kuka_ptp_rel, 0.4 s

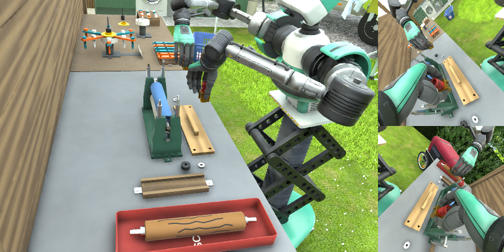R joints 117 56 -95 100 129 -71 -47, 470 -128 229, 0 1 -100, 0 100 1, 25, tips 16 28 124, 21 67 125, 4 68 125, -12 61 122, -28 63 109. L joints 113 57 -91 101 127 -72 -46, 468 136 230, 0 -1 -100, -1 100 -1, 25, tips 15 -29 124, 21 -68 125, 4 -69 125, -13 -64 122, -27 -66 109. Torso joints 221. Base. Camera 741 958 664, -23 -80 -55, -97 22 8

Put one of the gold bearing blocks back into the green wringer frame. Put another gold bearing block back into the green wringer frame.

R: PTP_REL {A1 0.11, A2 -11.26, A3 2.83, A4 -22.54, A5 2.61, A6 -9.54, A7 -7.40}
R: GRIP(10.0)
L: PTP_REL {A1 0.56, A2 -11.21, A3 2.99, A4 -22.43, A5 2.15, A6 -9.48, A7 -7.32}
L: GRIP(10.5)
SET_torso({t1 1.0})
